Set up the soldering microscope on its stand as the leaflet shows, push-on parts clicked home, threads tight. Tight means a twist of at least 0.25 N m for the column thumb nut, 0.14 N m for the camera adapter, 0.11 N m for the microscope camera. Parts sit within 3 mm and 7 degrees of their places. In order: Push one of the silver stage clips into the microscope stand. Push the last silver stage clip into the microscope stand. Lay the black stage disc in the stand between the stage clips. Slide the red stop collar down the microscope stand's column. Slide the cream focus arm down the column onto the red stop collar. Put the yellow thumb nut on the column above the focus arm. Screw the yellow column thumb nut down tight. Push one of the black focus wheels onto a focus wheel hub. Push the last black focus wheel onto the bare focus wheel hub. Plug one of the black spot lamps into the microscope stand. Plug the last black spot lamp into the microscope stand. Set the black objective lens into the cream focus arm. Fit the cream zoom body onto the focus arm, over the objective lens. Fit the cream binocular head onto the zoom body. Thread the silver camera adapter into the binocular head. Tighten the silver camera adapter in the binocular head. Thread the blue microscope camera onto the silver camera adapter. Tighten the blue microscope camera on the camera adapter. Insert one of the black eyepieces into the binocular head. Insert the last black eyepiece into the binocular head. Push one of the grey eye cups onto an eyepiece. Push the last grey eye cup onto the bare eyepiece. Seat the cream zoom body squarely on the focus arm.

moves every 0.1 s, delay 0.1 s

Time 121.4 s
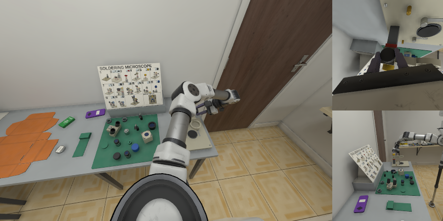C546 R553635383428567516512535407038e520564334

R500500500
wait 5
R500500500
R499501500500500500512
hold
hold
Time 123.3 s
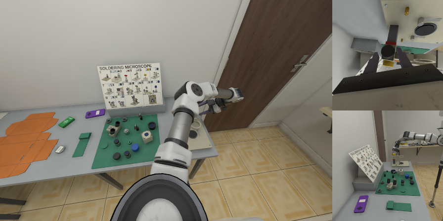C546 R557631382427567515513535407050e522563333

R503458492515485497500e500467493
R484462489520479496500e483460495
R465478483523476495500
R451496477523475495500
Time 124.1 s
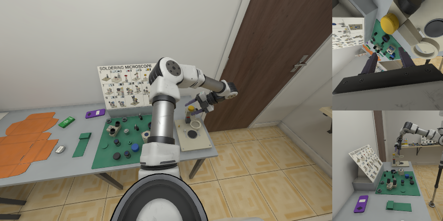C546 R532618367428568510560570461058e500541331

R442515471521477497500
R442515471521476497500e451492487
R442516471521477497500e444505488
R442516472521477497500e443508485
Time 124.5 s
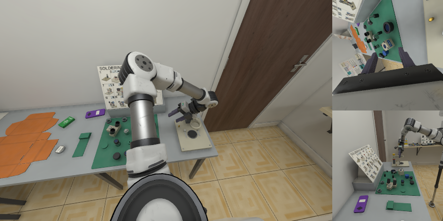C546 R508623356428569507569572506058e480536326

R443515472520477498500e446507481
R444514471520476498500e446510477
R443515472521476499500e449507473
R443515472521477499500e456500469
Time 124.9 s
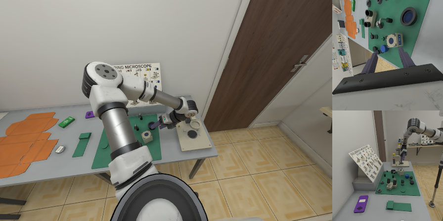C546 R484630344428570504562561549058e456540319

R443514472521477499500e452508464
R444514472521477499500e450514459
R444515473521477499500e456510455
R444515473520477500500e461506452
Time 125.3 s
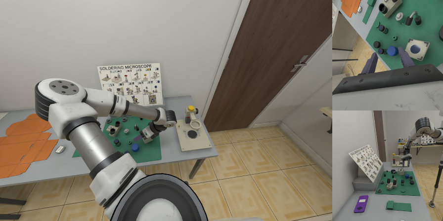C546 R459636332429570501540539583058e435543303

R444514472520477500500e460516445
R445514473520477500500e463518441
R450514476518479500500e472514445
R458514480515483501500e477521450
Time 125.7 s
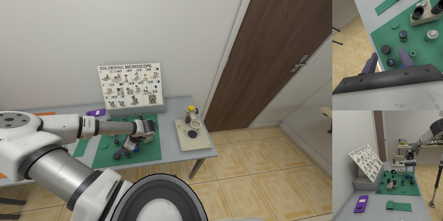C546 R435642321429571498509512599058e419548281

R474517487510489501500e483525467
R488519494505495500500
R496513499
hold
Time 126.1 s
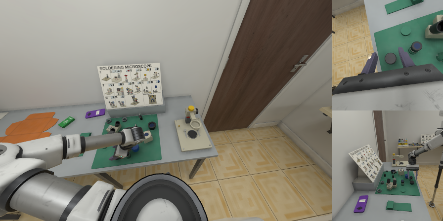C546 R425649316430571497495499600058e412557266

hold
hold
R502508500
R503516501
R502518501
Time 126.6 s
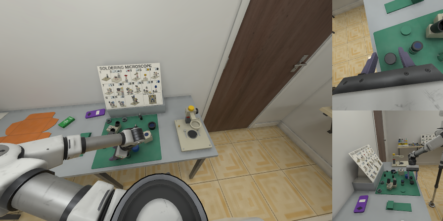C546 R425651316429571497495499600058e412558267

R501516501
R501515500
R500514500
R500509500
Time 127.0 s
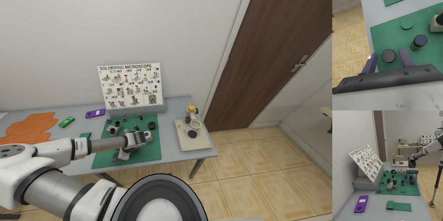C546 R426658317429571497495500600058e411564270

hold
hold
R500500500500500500460
R500500500500500500460
R500500500500500500460
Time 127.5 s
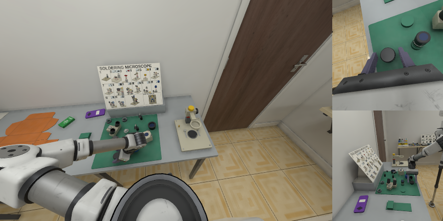C546 R426660317429571497495500600058e411566271

hold
R500500500500500500460
R500500500500499500490
R500500500500500500490
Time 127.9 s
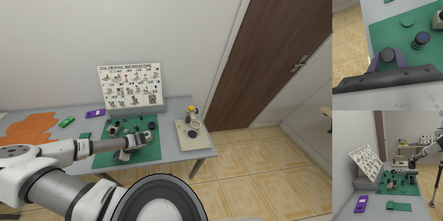C546 R426660317429571497495500600038e411566271

R500500500500500500490
hold
hold
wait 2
R500490500
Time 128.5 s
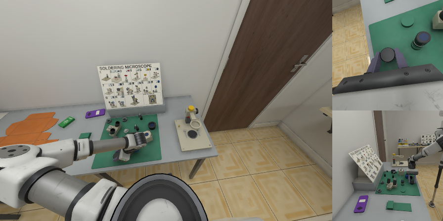C546 R426660317429571497495500600038e411566271

R500478500
R502466501501500499500
R507460505501500497500
R522464515501500490500
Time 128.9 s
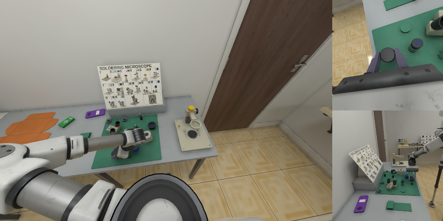C546 R427650317430572497495499600038e411560268

R538474525502500483500
R549485532503499478500
R554494536503499475500
R556498537503500473500
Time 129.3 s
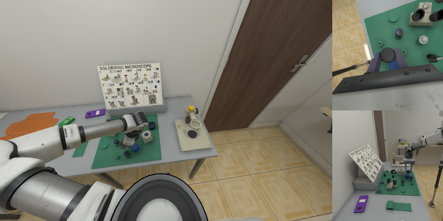C546 R443640328451587499494497600038e412556267

R556498537503500473500
R556497537503499474500
R557497537503499474500
R558497537503499474500
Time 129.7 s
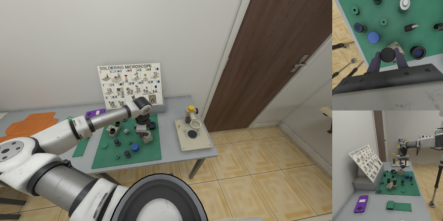C546 R467638343486599503492496600038e413566275

R558496537503499473500
R557495537503499473500
R557494537502499473500
R557494537502499473500
